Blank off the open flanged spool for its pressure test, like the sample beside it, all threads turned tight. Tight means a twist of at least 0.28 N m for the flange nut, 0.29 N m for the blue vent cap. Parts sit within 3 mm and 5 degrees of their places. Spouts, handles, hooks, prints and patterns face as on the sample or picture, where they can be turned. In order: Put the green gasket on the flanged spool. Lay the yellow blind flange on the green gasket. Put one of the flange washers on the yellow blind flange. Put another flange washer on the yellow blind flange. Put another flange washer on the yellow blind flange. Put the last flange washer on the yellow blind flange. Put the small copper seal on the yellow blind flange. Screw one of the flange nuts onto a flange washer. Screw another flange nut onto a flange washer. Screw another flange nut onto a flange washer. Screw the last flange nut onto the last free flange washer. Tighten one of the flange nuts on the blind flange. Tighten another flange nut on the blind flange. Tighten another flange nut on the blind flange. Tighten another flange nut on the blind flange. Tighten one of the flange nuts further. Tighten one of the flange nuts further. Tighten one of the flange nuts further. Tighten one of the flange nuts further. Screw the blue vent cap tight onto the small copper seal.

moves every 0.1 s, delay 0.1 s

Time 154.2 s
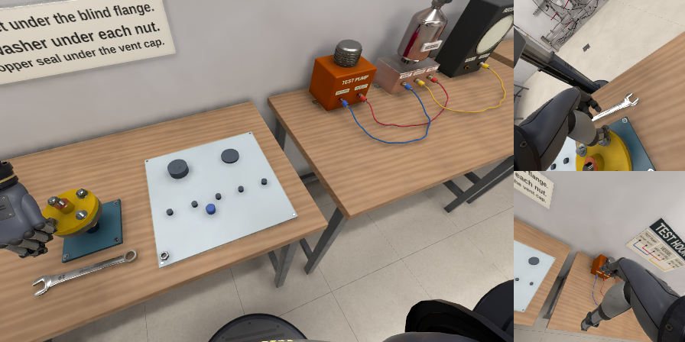C552 R554522353500600500483500599096t515488623i521606624m504606625r487607622l472604602e616518296 L386619304494599513459486590017t518473624i515426626m506457574r490460566l478461559e363552249

L507500516t499507501
L514500510t498505501
L513499505
L506499501t497500500
hold
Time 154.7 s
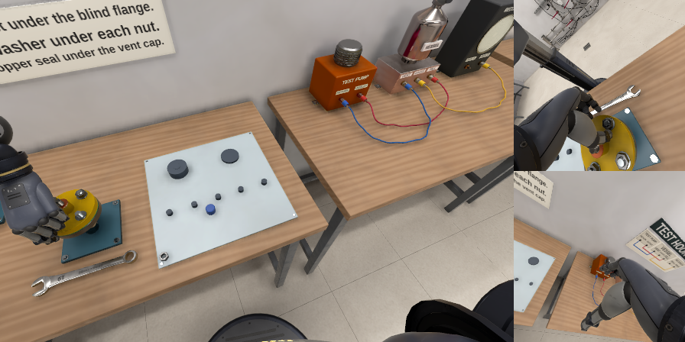C552 R554522353500600500483500599096t515488623i521606624m504606625r487607622l472604602e616518295 L389619309494599513459486590026t517483625i515426626m506457574r490460566l478461559e364552255

Lt498498500
Lt499498500
L503500497t500498500
L508500491
L508500486
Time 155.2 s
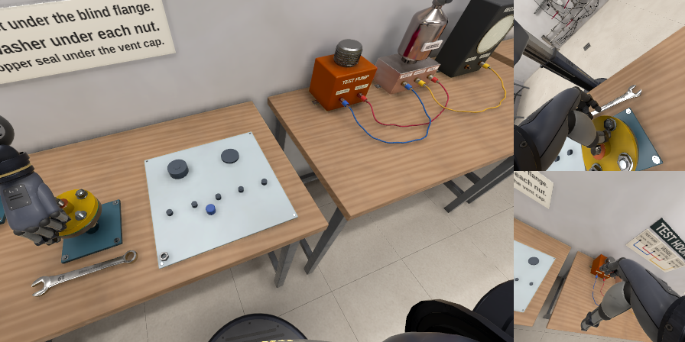C552 R554522353500600500483500599096t515488623i521606624m504606625r487607622l472604602e616518295 L391619308494599513459486590025t515481625i515426626m506457574r490460566l478461559e364552254

L501500483t500498499
L493500485t502496499
L486500489t504495499
L482500497t506498500
L482501507t507502501
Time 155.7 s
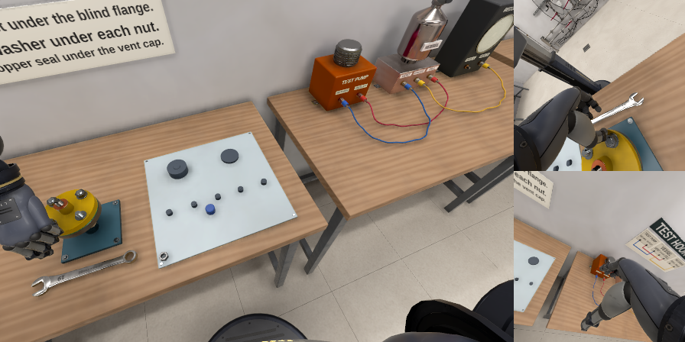C552 R554522353500600500483500599096t515488623i521606624m504606625r487607622l472604602e615518295 L389619302494599513460486590019t512475623i515426626m506457574r490460566l478461559e362552248

L488501514t505505501
L497500519t502507502e504498517
L507500516t500506501e504496517
L514499510t498502501e503498511
L516499501t496500500
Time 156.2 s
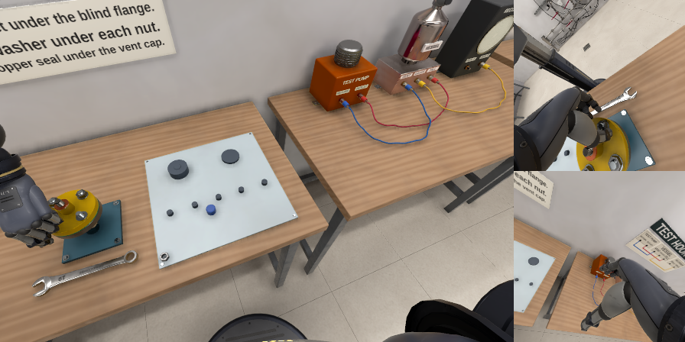C552 R554522353500600500483500599096t515488623i521606624m504606625r487607622l472604602e616518295 L387620308494599512459486590025t519481625i515426626m506457574r490460566l478461559e364552253

L514500492
L510500490t497497499
hold
Lt501496499
Lt501498500
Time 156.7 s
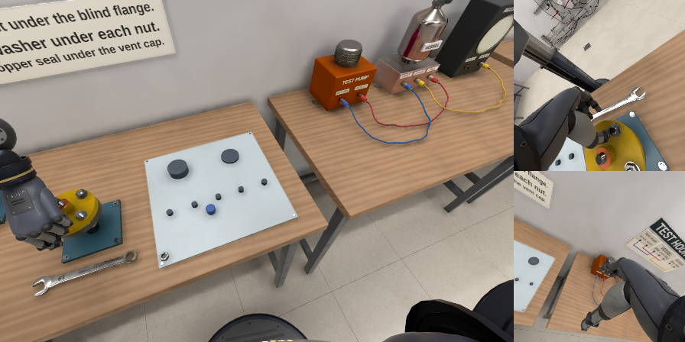C552 R554522353500600500483500599096t515488623i521606624m504606625r487607622l472604602e616518295 L392619306494599513459486590023t514479624i515426626m506457574r490460566l478461559e364552253

Lt501500500
L499500496
L497500489t501501500
L492500486
L486500490t503500501
L483500497t506500501
